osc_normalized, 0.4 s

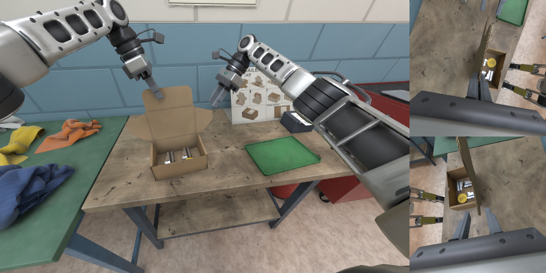R 592 -168 214, -7 57 -82, 100 6 -4, 34. L 583 26 265, -3 -34 -94, -100 -6 5, 2. Base. Head -13 39. Camera 123 -20 446, 75 -18 -63, -23 -97 0

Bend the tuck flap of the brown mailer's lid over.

[0.000, 0.000, 0.000, 0.000, 0.000, 0.000, 0.39, -0.055, 0.001, -0.006, 0.024, -0.277, 0.011, 0.94, 0.000, 0.000, 0.000, 0.000, 0.000]
